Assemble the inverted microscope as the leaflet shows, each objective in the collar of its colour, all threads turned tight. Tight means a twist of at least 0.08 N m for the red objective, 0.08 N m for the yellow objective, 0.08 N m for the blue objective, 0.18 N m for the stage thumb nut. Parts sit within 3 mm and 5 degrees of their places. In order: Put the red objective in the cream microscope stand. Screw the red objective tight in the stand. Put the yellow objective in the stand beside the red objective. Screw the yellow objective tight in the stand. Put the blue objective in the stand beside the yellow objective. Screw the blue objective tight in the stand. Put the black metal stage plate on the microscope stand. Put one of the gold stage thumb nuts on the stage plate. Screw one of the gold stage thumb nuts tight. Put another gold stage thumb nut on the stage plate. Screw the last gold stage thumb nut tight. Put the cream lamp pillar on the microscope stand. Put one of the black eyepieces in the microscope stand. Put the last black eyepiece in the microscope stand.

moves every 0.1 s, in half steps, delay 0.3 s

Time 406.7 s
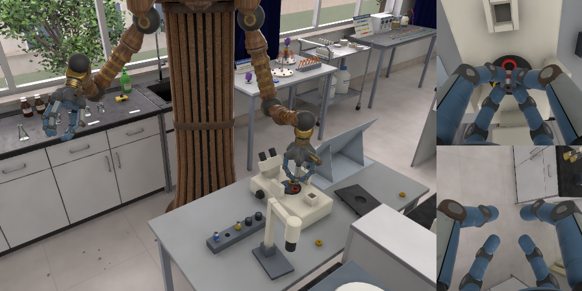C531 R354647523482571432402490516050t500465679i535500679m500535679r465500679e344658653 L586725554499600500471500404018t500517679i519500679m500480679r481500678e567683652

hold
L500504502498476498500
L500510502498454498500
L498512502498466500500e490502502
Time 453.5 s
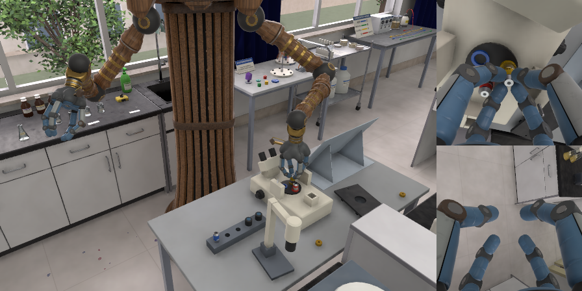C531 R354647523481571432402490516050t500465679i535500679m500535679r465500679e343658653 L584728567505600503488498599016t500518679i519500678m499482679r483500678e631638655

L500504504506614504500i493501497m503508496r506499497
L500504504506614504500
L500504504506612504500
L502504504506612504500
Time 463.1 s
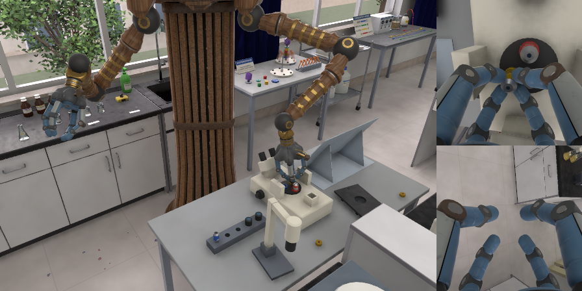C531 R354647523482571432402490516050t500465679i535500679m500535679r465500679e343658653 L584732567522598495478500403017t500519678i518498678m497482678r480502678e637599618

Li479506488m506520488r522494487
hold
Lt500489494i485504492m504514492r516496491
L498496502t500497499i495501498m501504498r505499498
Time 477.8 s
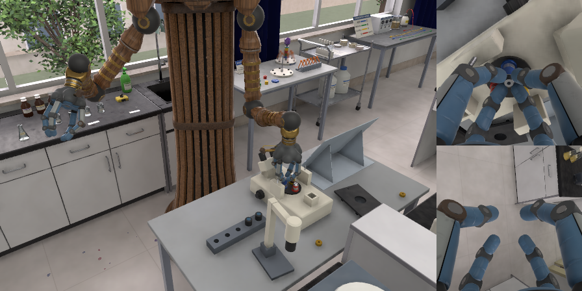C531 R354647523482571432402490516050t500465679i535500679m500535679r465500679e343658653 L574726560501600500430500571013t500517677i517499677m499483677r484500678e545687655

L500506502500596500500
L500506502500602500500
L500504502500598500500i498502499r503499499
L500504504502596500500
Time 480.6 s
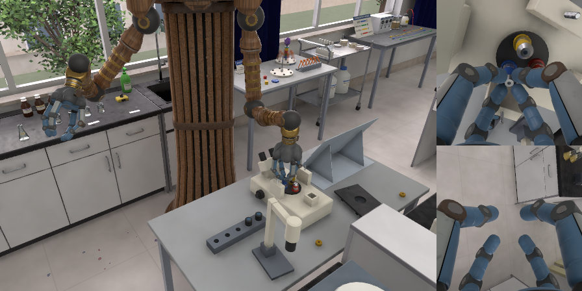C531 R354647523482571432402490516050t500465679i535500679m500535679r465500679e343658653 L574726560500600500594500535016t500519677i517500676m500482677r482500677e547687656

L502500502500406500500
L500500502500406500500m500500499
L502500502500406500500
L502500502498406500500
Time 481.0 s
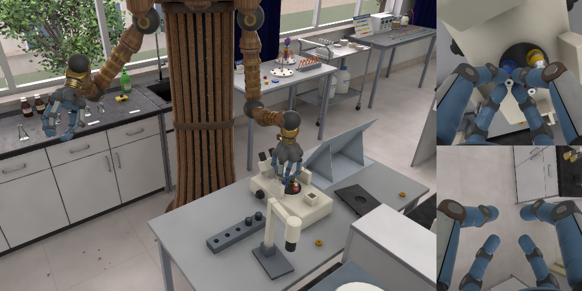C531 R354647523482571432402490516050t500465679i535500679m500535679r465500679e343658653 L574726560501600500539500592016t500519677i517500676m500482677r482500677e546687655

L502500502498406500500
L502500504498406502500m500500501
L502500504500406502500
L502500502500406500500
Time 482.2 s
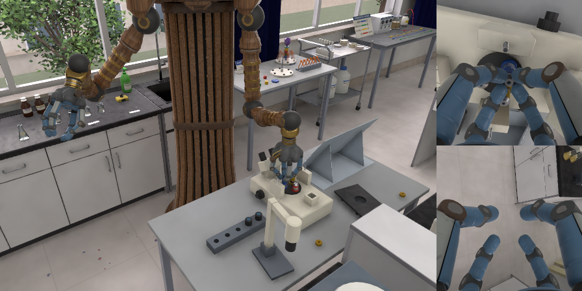C531 R354647523482571432402490516050t500465679i535500679m500535679r465500679e343658653 L574726560500600500402500482017t500519677i517500676m500482677r482500677e544687655

L502502502498406500500
L502502502498416500500t500498502i505499503m500501503r502500502
L502502502500432500500m500498503r497500502
L502504502500456500500t500501500i499500500m500500499r501500499
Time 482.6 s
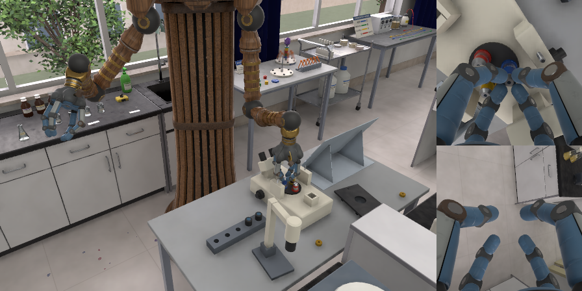C531 R354647523482571432402490516050t500465679i535500679m500535679r465500679e343658653 L574726560500600500438500421016t500519677i517500676m500482677r482500677e544687655

L504506502500482500500t500499497i494500496m499505495r505500496
Li494500497
Lt500496499i494500498m499506498r506500498
Li496500499
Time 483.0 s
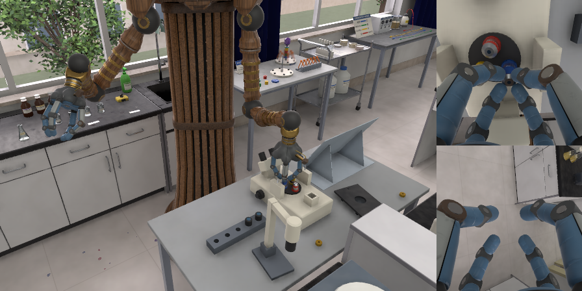C531 R353647523482571432402490516050t500465679i535500679m500535679r465500679e343658653 L573726560500600500476500403016t500518679i521500679m500482679r482500678e544687655

L502502502500512500500
L502504502500532500500r507500497
L502504502500558500500t500497498
L502504502500580500500
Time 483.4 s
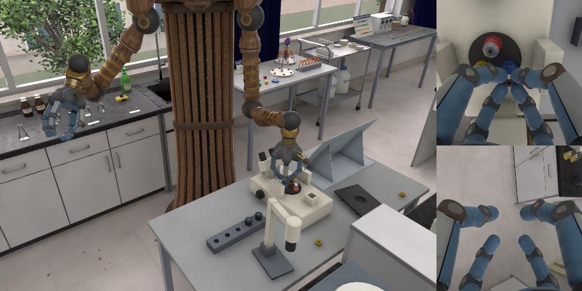C531 R354647523482571432402490516050t500465679i535500679m500535679r465500679e343658653 L574727560500600500478500403014t500518678i518500677m500483677r483500678e544687655

L504504502500592500500
L504504502500596500500
L502504502500596500500
L502504502500596500500
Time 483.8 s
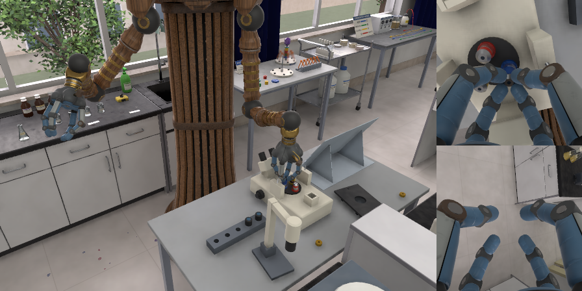C531 R354647523482571432402490516050t500465679i535500679m500535679r465500679e343658653 L573727560500600500442500418014t500517677i518500677m500484677r483500678e544687655

L502504502500596500500
L502504502502596500500i498501500
L502504502502596500500
L502504502500596500500
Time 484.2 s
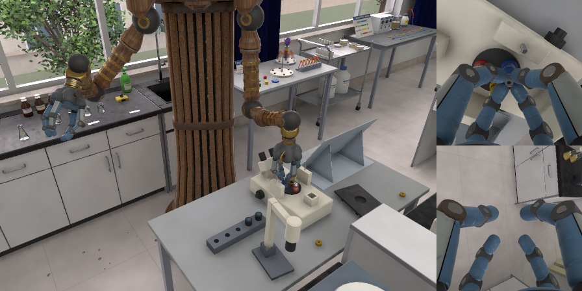C531 R354647523482571432402490516050t500465679i535500679m500535679r465500679e343658653 L574727560500600500403500476014t500517677i518500677m500484677r484501678e544687655

L502504502500596500500
L500504502500596500500
L500504502502596500500
L500504502502596500500
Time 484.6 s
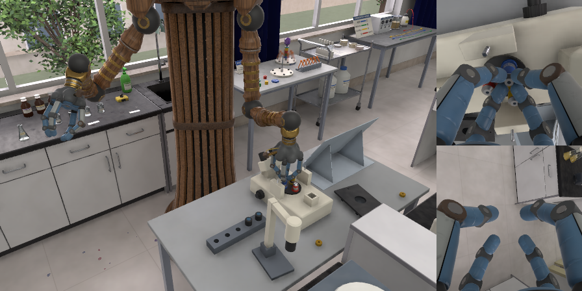C531 R354647523482571432402490516050t500465679i535500679m500535679r465500679e343658653 L574727560500600500415501553013t500517677i518500678m500484677r484501678e544687655

L502506502502598502500m500505497r505499497
L500504504500598502500
L500504504500596500500
L500504504500596500500
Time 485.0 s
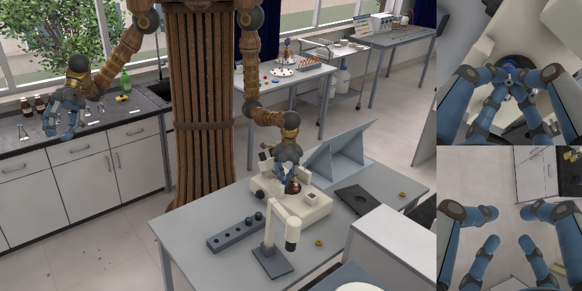C531 R354647523482571432402490516050t500465679i535500679m500535679r465500679e343658653 L574727560500600500470500595013t500517677i518499678m499484677r484500677e544687655

L502504504502596500500
L502504504502596500500
L502504504500596500500
L502504504500596500500
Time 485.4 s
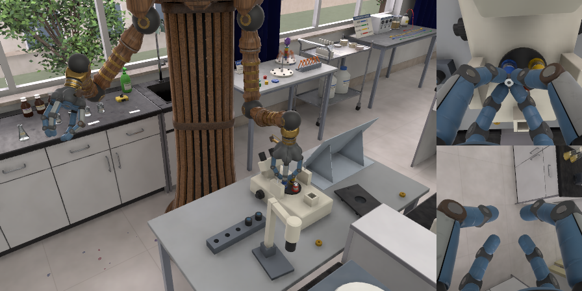C531 R354648523482571432402490516050t500465679i535500679m500535679r465500679e343658653 L574726560500600500532500595012t500517677i518499678m499485676r484500677e544687655

L502504504500596500500
L502504504500596500500i498502499
L502504504500596500500t499498499m501504498
L502504504502596498500t499498499
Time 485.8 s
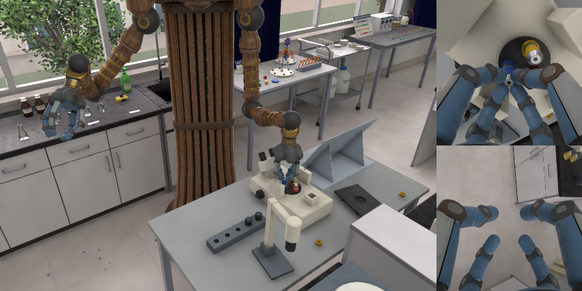C531 R354647523482571432402490516050t500465679i535500679m500535679r465500679e343658653 L574727560500600500590500543012t500517677i518499678m499485676r485500677e544687655

L502504504502596498500t499498499r505499497
L502504504500596500500t499498499
L504504504500594502500r504499498
L504504504500580500500t500499500i499500500m500501500r501500500
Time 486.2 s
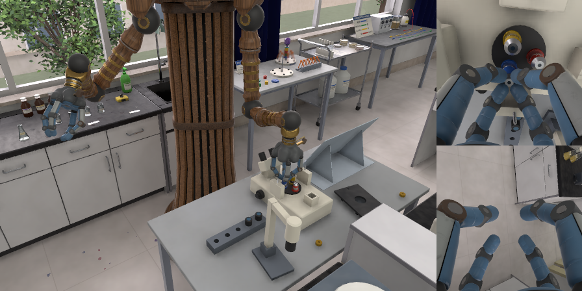C531 R354647523482571432402490516050t500465679i535500679m500535679r465500679e343658653 L574727560500600500598500482012t500517677i518500678m499485676r484500677e544687655

L504504504500558500500t500501500i501500500m500499500r499500500e508500502
L502504502500514500500r499500500
L504504502500478500500t500502500i502500500m500498500r498500500
L504502504500440500500
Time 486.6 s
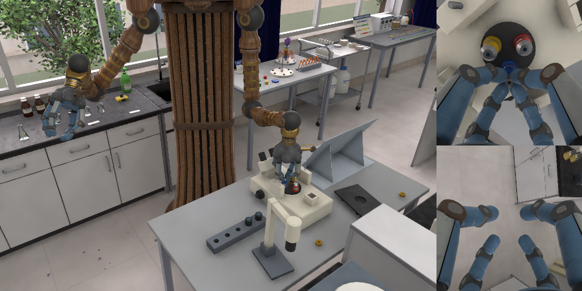C531 R354647523482571432402490516050t500465679i535500679m500535679r465500679e343658653 L573727560500600500566500425012t500517677i518500678m499485676r484500677e544687655

L502500504500416500500i502500500m500498500
L502500502500408500500t500501500r499501500
L502498502500406500500
L502498502500406500500
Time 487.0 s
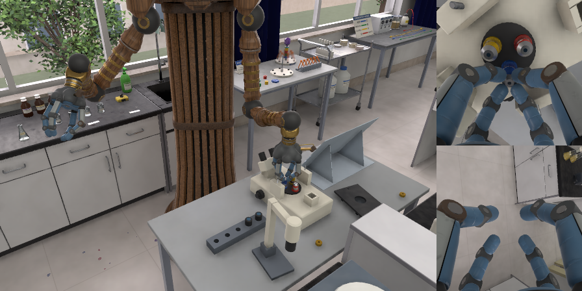C531 R354647523482571432402490516050t500465679i535500679m500535679r465500679e343658653 L574727560500600500582500442017t500519677i520499678m499483676r482499677e544687655

L502500502500406500500
L502500502500406500500t500499500
L502500502500404500500
L502500502500404500500
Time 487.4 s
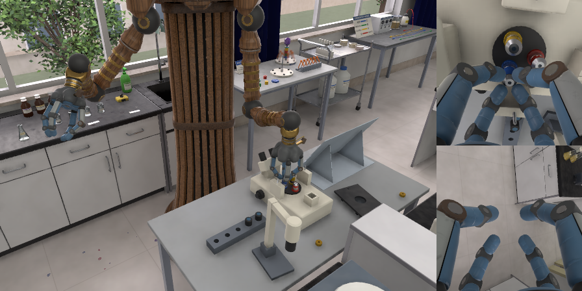C531 R354647523482571432402490516050t500465679i535500679m500535679r465500679e343658653 L574726560500600500600500501018t500520677i520499678m499482676r481500677e544687655

L502500502498406500500
L502498502498406500500
L502498502500406502500
L502500502500406502500t500501501i501500501m500499501r498500501
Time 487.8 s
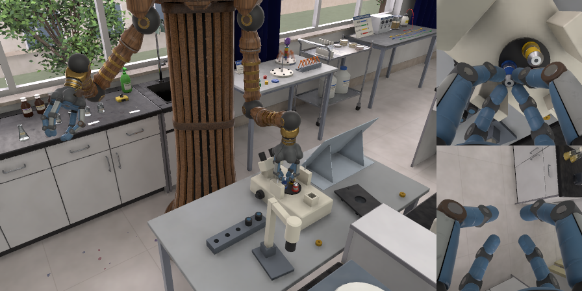C531 R354647523482571432402490516050t500465679i535500679m500535679r465500679e343658653 L574727560501600500568499574017t500519677i520499678m499482676r481500677e544687655

L504500502500406500500t500503501i502500501m501497502r497500501
L502500502500406500500
L502500502498406500500m501497501r498500501
L502500502498406500500t500501501m500498501r498500501
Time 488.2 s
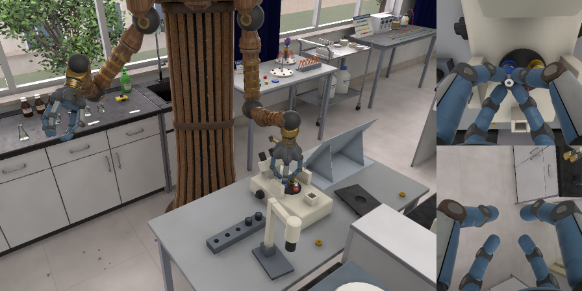C531 R354647523482571432402490516050t500465679i535500679m500535679r465500679e343658653 L574726560500600500502500600019t500519678i521499678m499481677r481500677e544687655

L502498502500406500500
L502500502500406500500
L502500502498406500500
L502500502498406500500
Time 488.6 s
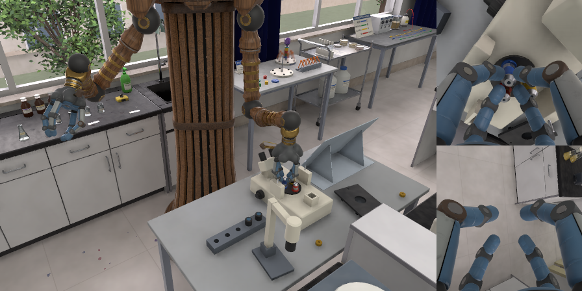C531 R354647523482571432402490516050t500465679i535500679m500535679r465500679e343658653 L574726560500600500443500582024t500522678i522499679m500478678r478500678e544687655

L502498502500406502500
L502500502500406502500
L502500502500406500500
L502500502500406500500
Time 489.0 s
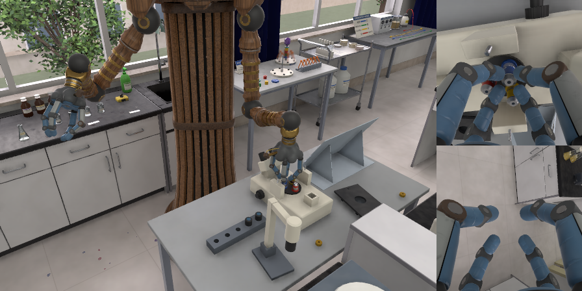C531 R354647523482571432402490516050t500465679i535500679m500535679r465500679e343658653 L574726560500600500401500515025t500522679i522500679m500478679r477500679e544687655

L502498502498406500500
L502500502498406500500
L502502502500406500500
L502502502500412500500t500495500i496500500m500504500r504500500
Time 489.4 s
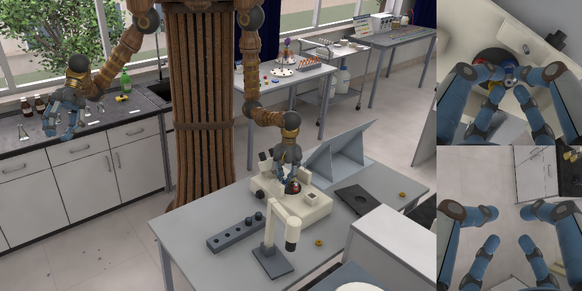C531 R354647523482571432402490516050t500465679i535500679m500535679r465500679e343658653 L574726560500600500416500446025t500522679i522500679m500478679r477500679e544687655

L502502502500428500500t500494500i495500500m500505500
L502502502500450500500t500494500m500505500r505500500
L502502504500476500500t500500499i500501500m500501500r502500500
Lt500495497i495500497m500505497r505500497
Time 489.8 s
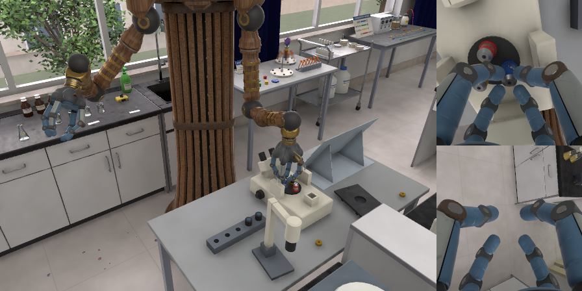C531 R354647523482571432402490516050t500465679i535500679m500535679r465500679e343658653 L574727560500600500462500408023t500521679i522500679m500478679r478500679e544687655

Lt500492496i490500495m500510495r509500495
Lt500489494i487500493m500512493r511500493
L502502502500510500500t500491495i489500494m500510494r509500495
L502502504500530500500t500494497i493500497m500507497r505500498
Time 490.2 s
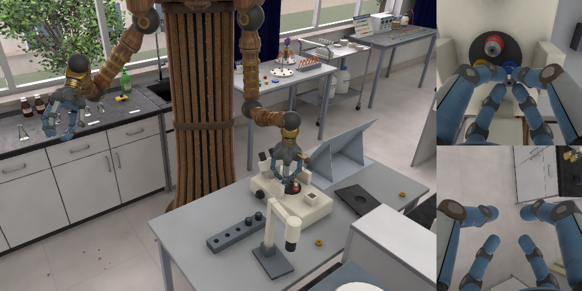C531 R354648523482571432402490516050t500465679i535500679m500535679r465500679e343658653 L574727560500600500484500401018t500519680i519500679m500481679r481500679e543687655

L502504504500554500500i496500498m500505498
L502506504500576500500
L502506504502590500500
L502506504502596500500
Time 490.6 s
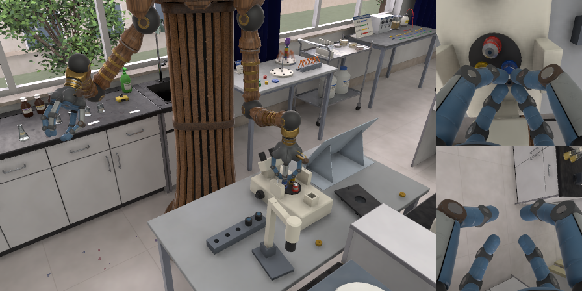C531 R354647523482571432402490516050t500465679i535500679m500535679r465500679e343658653 L574726560500600500470500405012t500517678i515500677m500484677r484501677e543687655

L502506504502598500500
L502506504500598500500
L502506504500596500500
L502506504502596500500
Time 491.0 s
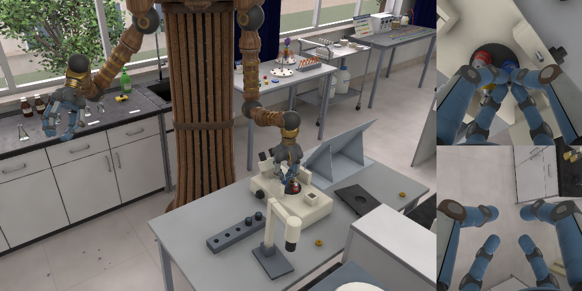C531 R354648523482571432402490516050t500465679i535500679m500535679r465500679e343658653 L574726560500600500413500452012t500517678i516500677m500484677r484501677e544687655

L502506504502596500500
L502506502502598502500
L502506502500598502500
L502506504500596500500
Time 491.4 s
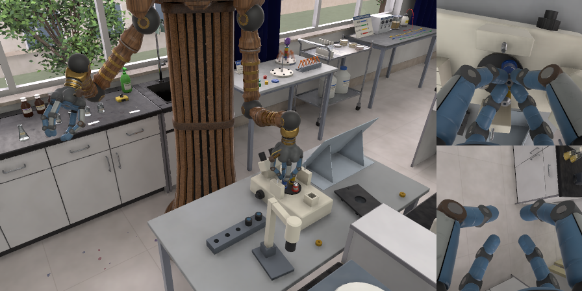C531 R354648523482571432402490516050t500465679i535500679m500535679r465500679e343658653 L574726560501600500402501521012t500516678i516500677m500484677r484501677e543687655

L502506504500596500500
L502506502502596500500
L502506502502596500500
L502506502500598500500t500496498i497502499m499503498r503499498
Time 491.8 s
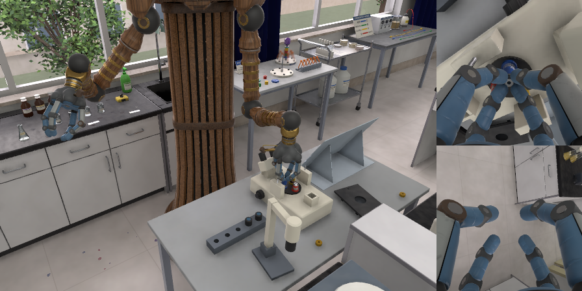C531 R354647523482571432402490516050t500465679i535500679m500535679r465500679e343658653 L574726560500600500440500580012t500516678i516499677m500484677r484501677e543687655

L502506502500598500500
L502506502500596500500
L502506502500596500500
L502506502500598500500
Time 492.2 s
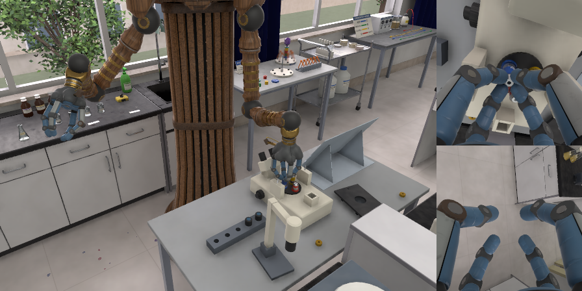C531 R354647523482571432402490516050t500465679i535500679m500535679r465500679e343658653 L574727560500600500499500600012t500516678i516500677m500484677r484501677e544687655

L502506502500598500500
L502506502500596500500
L502506502500596500500
L502506502500596500500
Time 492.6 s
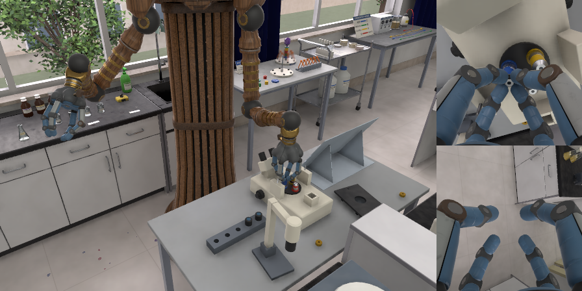C531 R354647523482571432402490516050t500465679i535500679m500535679r465500679e343658653 L574727560500600500566500575012t500516678i515500677m500484677r484501677e543687655

L502506502500596500500
L502506502500598500500
L500506502500598500500
L500506502500596500500
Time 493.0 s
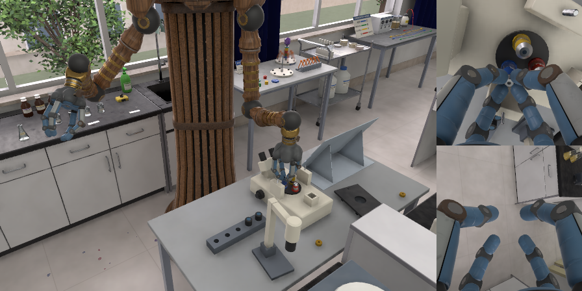C531 R354647523482571432402490516050t500465679i535500679m500535679r465500679e343658653 L574727560500600500600500505012t500516678i515500677m500484677r484500677e543687655

L500506502500596500500m500503499
L500506504500584500500t500498499i499501499m500501499r502500499
L502506504500566500500t500501500i501500500m500499500r499500500
L502504504500526500500
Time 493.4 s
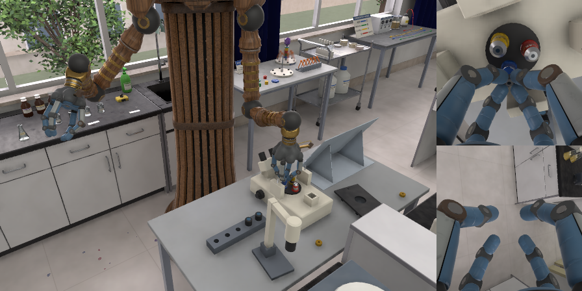C531 R354647523482571432402490516050t500465679i535500679m500535679r465500679e343658653 L574727560500600500584500445012t500516678i515500677m500484677r484500677e544687655

L500504504500480500500t500502500i502500500m500498500r498500500
L500502502500442500500t500502500i503500500m500497500r497500500
L502502502500420500500t500503500i503500500m500497500
L502500502500410502500i503500500m500497500
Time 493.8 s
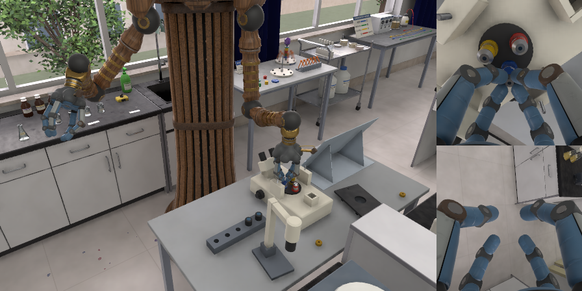C531 R354648523482571432402490516050t500465679i535500679m500535679r465500679e343658653 L574727560500600500565500424014t500517678i516500677m500483677r483501677e543687655

L500498502500406502500m500499500
L502498502500406500500i500500501
L502498502500406500500t500502500i501500501m500499501r499499501
L502498502500406500500t500502501i502500502m500499502
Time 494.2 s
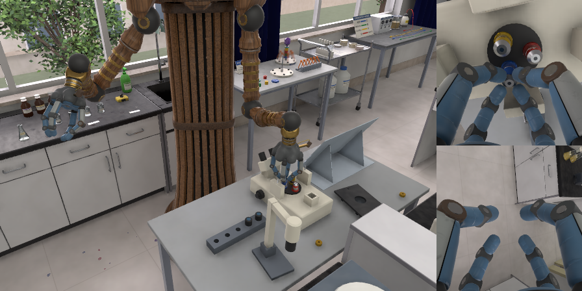C531 R354647523482571432402490516050t500465679i535500679m500535679r465500679e343658653 L574727560500600500596500471020t500520678i519500677m500480677r480501677e543687655

L502500502500406500500i502500501m500498502r498499502
L502500502500406500500i502500501
L502500502500406500500
L502500502500406500500
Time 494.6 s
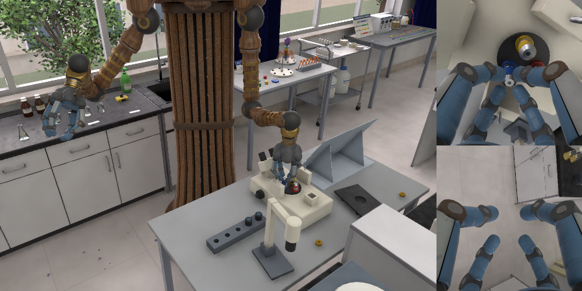C531 R354647523482571432402490516050t500465679i535500679m500535679r465500679e343658653 L574727560500600500587500549024t500522679i521500678m500478678r478500678e543687655

L502500502498406500500
L502500502498406500500
L502500502500406500500
L502500502500408502500
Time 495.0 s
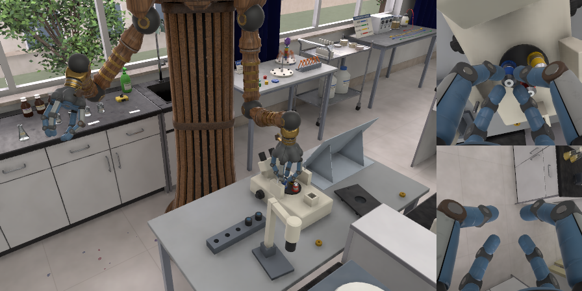C531 R354647523482571432402490516050t500465679i535500679m500535679r465500679e343658653 L574727560500600500533500594024t500522679i522500679m500478679r478500679e543687655

L502498502500408502500
L502498502500406500500
L502500502500406500500
L502500502498406500500
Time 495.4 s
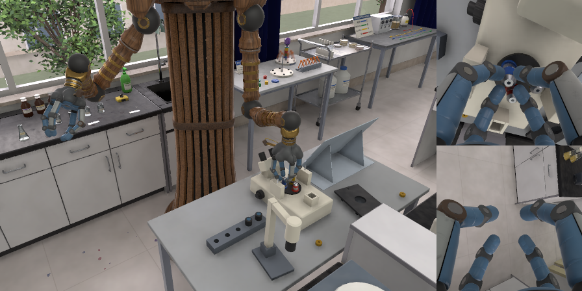C531 R354647523482571432402490516050t500465679i535500679m500535679r465500679e343658653 L574727560500600500463500593025t500522679i522500679m500478679r478500679e543687655

L502500502498406500500
L502500502500406500500
L502500502500406500500
L502500502500406500500
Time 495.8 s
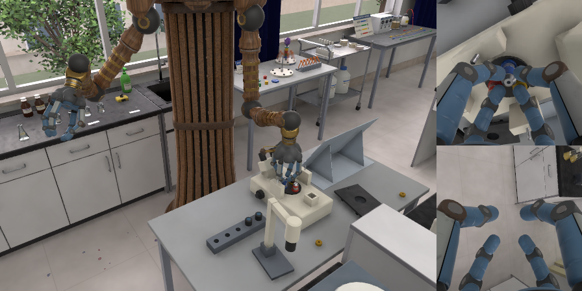C531 R354647523482571432402490516050t500465679i535500679m500535679r465500679e343658653 L574727560500600500411500546025t500522679i522500679m500478679r478500679e543687655

L502500502498406500500
L502498502498408500500
L502498502500408500500
L502500502500406500500
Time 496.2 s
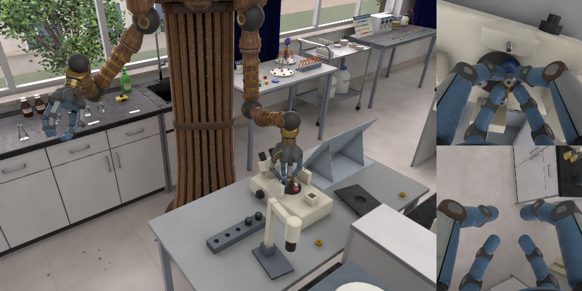C531 R354648523482571432402490516050t500465679i535500679m500535679r465500679e343658653 L574727560500600500403500476025t500522679i522500679m500478679r478500679e543687655

L502502502500406500500
L502502502498410500500t500496500i497500500m500503500r504500500
L502502502498426500500t500495500i495500500m500505500r506500500
L502502502500446500500t500495500i495500500r506500500
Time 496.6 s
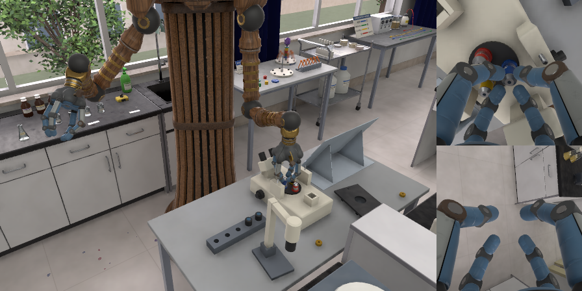C531 R354647523482571432402490516050t500465679i535500679m500535679r465500679e343658653 L574727560500600501442501418025t500522679i522500679m500478679r478500679e543687655

L502502502500472500500t500500499i498500500m500505500r501501499
Lt500496498i495500498m500504498r506501497
Lt500493496i491500495m500508495r510501494
Lt500490495i487500493m500511493r514501493
